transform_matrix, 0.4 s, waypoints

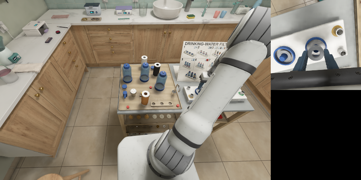R 432 -364 94, 0 0 -100, 26 97 0, 41. Base. Camera -2 143 703, 60 -6 -80, -10 -100 0
matrix: -0.966 0.258 0.001 0.432 0.258 0.966 0.003 -0.364 0.000 0.003 -1.000 0.094; gripper: 0.041
base: 0.000 0.000 0.000

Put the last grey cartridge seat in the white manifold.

matrix: -0.966 0.258 0.001 0.433 0.258 0.966 0.003 -0.364 0.000 0.003 -1.000 0.072; gripper: 0.031
